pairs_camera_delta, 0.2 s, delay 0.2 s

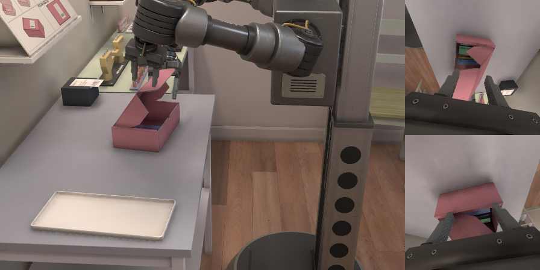R -143 -142 1885, -10 99 -5, 97 9 -22, 80. L -173 -167 1597, -12 69 72, -95 -29 12, 52. Base. Camera 798, -2 -90 -44

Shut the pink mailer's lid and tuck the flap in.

R: position x=+0 y=+19 z=+9 rotation rx=+0.0 ry=+0.1 rz=+0.0 | L: position x=+13 y=-45 z=+77 rotation rx=-14.8 ry=-1.4 rz=-2.6 | base forward=+0 left=+0 turn_left=+0.0
